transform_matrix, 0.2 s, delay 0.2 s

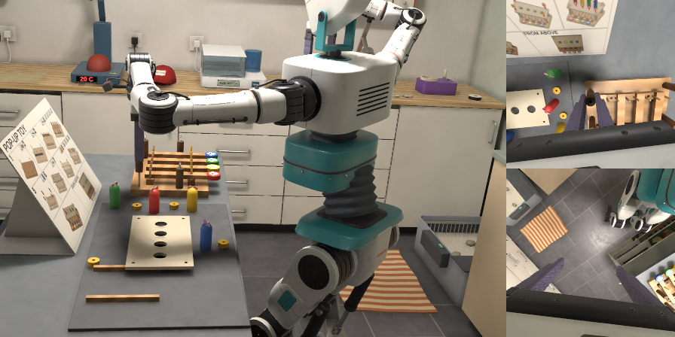R 346 -372 312, 0 0 -100, 0 100 0, 128. L 459 347 123, 0 0 -100, 77 -64 0, 21. Base. Camera -763 1410 693, 57 -75 -35, -78 -63 7
right matrix: -1.000 0.000 -0.001 0.346 0.000 1.000 0.000 -0.372 0.001 0.000 -1.000 0.312; gripper: 0.128
left matrix: 0.638 0.770 -0.003 0.459 0.770 -0.638 0.002 0.347 -0.001 -0.003 -1.000 0.123; gripper: 0.021
base: 0.000 0.000 0.000

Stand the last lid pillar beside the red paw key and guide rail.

left matrix: 0.638 0.770 -0.002 0.458 0.770 -0.638 0.001 0.347 0.000 -0.002 -1.000 0.079; gripper: 0.000
